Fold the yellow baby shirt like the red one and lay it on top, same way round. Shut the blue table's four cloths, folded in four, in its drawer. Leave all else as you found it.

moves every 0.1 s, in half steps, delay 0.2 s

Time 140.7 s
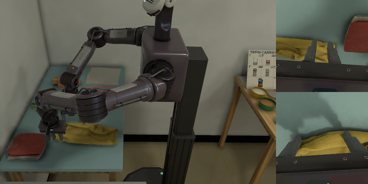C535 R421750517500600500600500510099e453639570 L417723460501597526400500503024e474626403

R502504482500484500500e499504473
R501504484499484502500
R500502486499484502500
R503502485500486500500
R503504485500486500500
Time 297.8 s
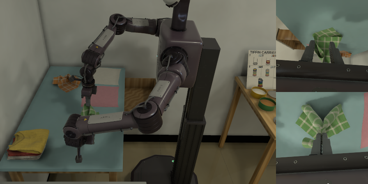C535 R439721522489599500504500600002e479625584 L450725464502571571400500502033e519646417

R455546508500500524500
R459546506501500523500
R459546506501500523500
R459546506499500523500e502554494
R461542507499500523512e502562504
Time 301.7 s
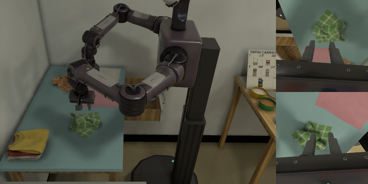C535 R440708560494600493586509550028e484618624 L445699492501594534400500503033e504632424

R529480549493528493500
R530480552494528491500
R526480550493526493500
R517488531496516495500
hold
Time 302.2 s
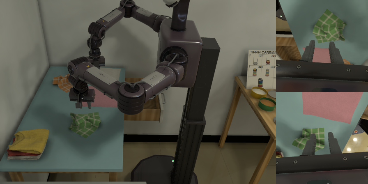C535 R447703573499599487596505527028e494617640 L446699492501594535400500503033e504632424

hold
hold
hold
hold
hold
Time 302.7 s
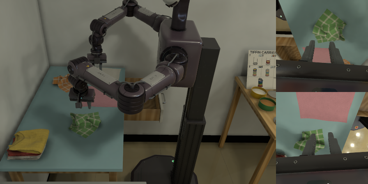C535 R448702575500599486597503523028e494617641 L445699492501594535400500503033e504632424

L504496505
hold
hold
hold
B499503500
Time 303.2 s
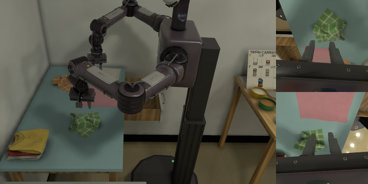C535 R448702575500599486597503523028e494617641 L446699493501594535400500503033e504632424

B497513501
R503498499 B495526503
B493538505
B491546506
B489550507
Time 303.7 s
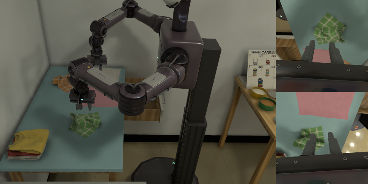C535 R449703566500599486597503524028e495617630 L448699483500594534400500502033e507632413

B490549506
B491543505
B493533504
B495521503
B499508501
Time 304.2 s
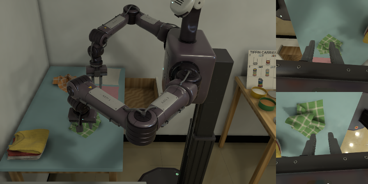C535 R453702535500599487597503526028e498617604 L454699453499594535400500500033e514632388

hold
hold
hold
L506500492500500500500
hold
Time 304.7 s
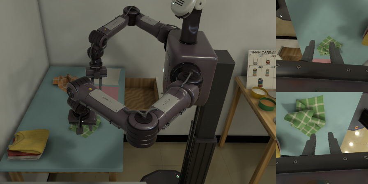C535 R453703536500599486597503526028e498617602 L453699453500594534400500500033e514632386

hold
hold
L501498506
hold
L503500502
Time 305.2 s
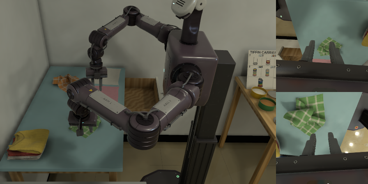C535 R453702534500599486597503526028e498617601 L454699452500594534400500500033e515632385

R503506499e498510496 L503506499e495510504
R503520499e498524496 L503520499e495524504
R503536499e498538496 L503536499e495538504
R502548501e495548497 L502548501e495546504
R502554504e495550497 L502552501e495546504
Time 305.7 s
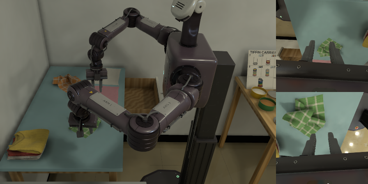C535 R454707534500599486597503526028e498622601 L454704452500594534400500500033e515637385

R503548502e497544498 L503546502e495544504
R503538502e498540496 L503538502e495540504
R502534501e498540496 L503536502e495540504
R502540501e496544495 L502538501e495542504
R503540499e496544495 L502540501e495542504
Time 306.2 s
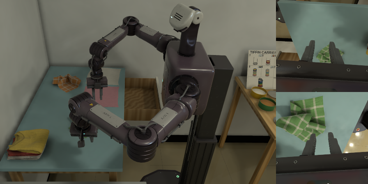C535 R453720534500599486597503526028e498634601 L454717452500594534400500500033e515649385

R503532499e498540496 L502532501e495540504
R502516501e499526497 L503516502e495528504
hold
L503498499
hold
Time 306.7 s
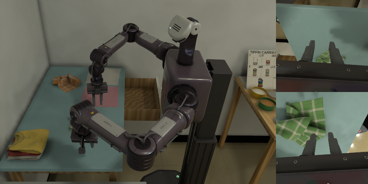C535 R453727534500599486597503526028e498642601 L454724452500594534400500500033e515657385

hold
R502502501
R501506506500508500500 L498504518496498499500
R496510512503522499500 L489514548491494499500e456482533
R493514517506530499500e494498491 L484520569487492498497e439468553
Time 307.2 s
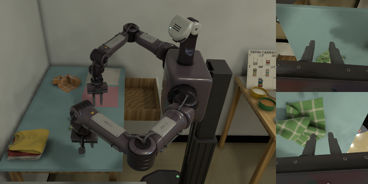C535 R453728534500599486597503524028e498643601 L454724453500594533400500499033e513657386

R492518522507532497500e492500490 L481520574484490499500e436466565
R492516519507532497500e493506493 L480520571484490499500e436474572
R493516517506534499500e494504491 L481520570486492500500e439474577
R495516518506534499497e494500491 L483520571486492500497e444480588
R495514518506532499500 L482518568486490500500e449488591
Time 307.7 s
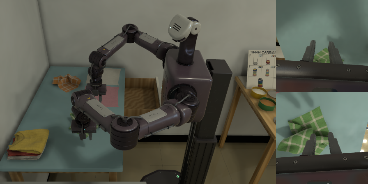C535 R451732539499600492600501493028e497643600 L448731472499598520400501491030e497649404

R493514517506532499500 L482520568484490499500e454492599
R493516517507532497500e490498483 L481520570484492499500e461494606
R494518515507532497500e491494482 L483520571486492500497e467498611
R494516515506532499500e490502486 L482520568486490500500e479494619
R496510512504526498500 L486514551488492499500e488494599
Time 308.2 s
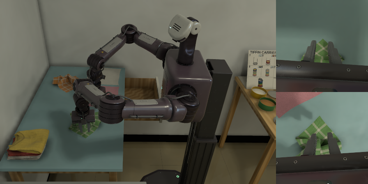C535 R448737544499600498593500463025e495643598 L442737492500600505402501482024e486646431

R501504506 L496504524e496500548
hold
hold
L502498497
hold
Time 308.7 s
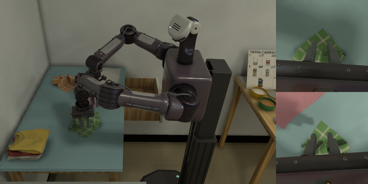C535 R448739546500600500588500452025e495643597 L440739498500600500402500478024e484645443

hold
hold
R502498497
hold
hold
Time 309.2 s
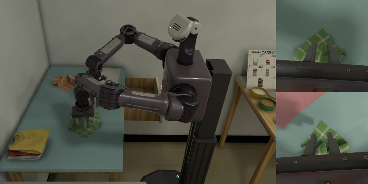C535 R448739546500600500588500452025e495643597 L440739499500600500402500479024e484645443

hold
R502524501 L502524497
R503548502 L501548496
R503556502501498503500 L501558496
R502552501 L501554496
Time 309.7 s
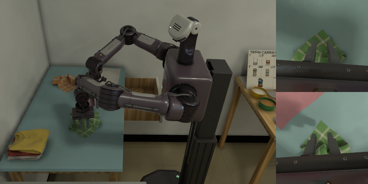C535 R448744546501600500588499452025e494646596 L440744498500600500402500478024e484648444

R504536501 L502536497
R503516499 L503516499
R501508498 L504508498
R503508499 L502508497
R503508499 L502508497
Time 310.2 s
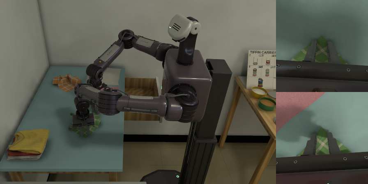C535 R448753546499600500588501453025e493651596 L440753498500600500402500479024e483654445

R501508498 L501508498
hold
R504504498500500500497 L504504498
R502504497500500500496
R501504498501500498509
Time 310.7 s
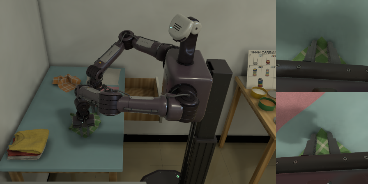C535 R448754546499600500588501453025e493651596 L440754498500600500402500478024e483654445

R503504499
R503504499
hold
hold
hold
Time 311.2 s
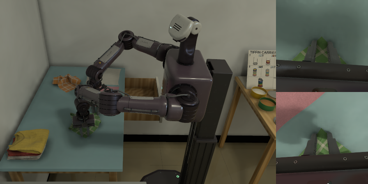C535 R448754546500600500588500453023e492652595 L440754498500600500402500478024e483654445

hold
R504504498500500500494 L504504498500500500494
hold
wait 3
R503504499
R503504499500498500496 L502504497500500500495
